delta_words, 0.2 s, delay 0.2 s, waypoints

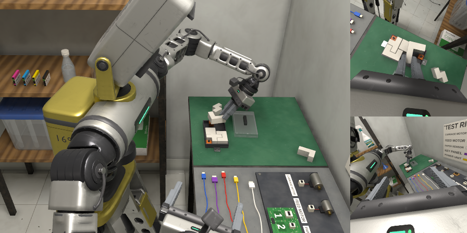R 68 538 457, 30 17 94, 94 12 -32, 110. L 198 821 1111, -57 81 -14, -23 0 97, 15. Base. Camera 880, 1 60 80, 100 -1 0

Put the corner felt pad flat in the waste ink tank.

R right 0 L left 17 down 20 away 4 cw 12 close 2 B500500500
